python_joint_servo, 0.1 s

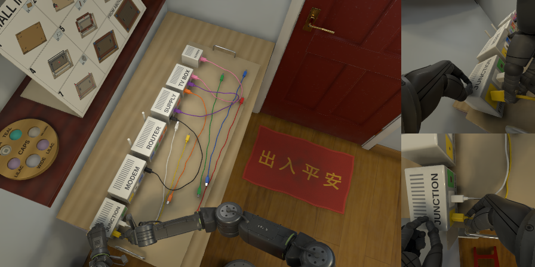R joints 64 -5 -75 55 47 -63 172, 620 143 57, 49 73 -48, 0 -55 -84, 0, tips 10 40 102, 13 52 107, 6 38 53, -8 36 47, -18 35 43. L joints 76 41 -102 73 9 -5 79, 686 166 82, 42 -24 -87, -76 43 -49, 0, tips 14 -40 98, 13 -51 105, 6 -37 62, -8 -34 55, -18 -33 50. Torso joints 729. Base. Camera 309 81 1397, 26 -33 -91, -74 -67 3
right.servo_j([1.115, -0.084, -1.308, 0.954, 0.826, -1.099, 2.998])
right.gripper.move(0.000)
right.move_thumb(0.010, 0.040, 0.102)
right.move_index(0.013, 0.052, 0.107)
right.move_middle(0.006, 0.038, 0.053)
right.move_ring(-0.008, 0.036, 0.047)
right.move_little(-0.018, 0.035, 0.043)
left.servo_j([1.331, 0.711, -1.783, 1.280, 0.156, -0.079, 1.374])
left.gripper.move(0.000)
left.move_thumb(0.014, -0.040, 0.098)
left.move_index(0.013, -0.051, 0.105)
left.move_middle(0.006, -0.037, 0.062)
left.move_ring(-0.008, -0.034, 0.055)
left.move_little(-0.018, -0.033, 0.050)
torso.move(0.729)
base.move(0.000, 0.000, 0.000)

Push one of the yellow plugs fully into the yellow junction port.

right.servo_j([1.112, -0.078, -1.307, 0.959, 0.823, -1.094, 2.996])
right.move_thumb(0.014, 0.052, 0.097)
right.move_index(0.017, 0.030, 0.098)
right.move_middle(0.006, 0.038, 0.052)
right.move_little(-0.018, 0.034, 0.043)
left.servo_j([1.305, 0.685, -1.780, 1.234, 0.150, -0.064, 1.370])
left.gripper.move(0.033)
left.move_thumb(0.014, 0.002, 0.105)
left.move_ring(-0.008, -0.033, 0.055)
left.move_little(-0.018, -0.033, 0.051)
torso.move(0.728)
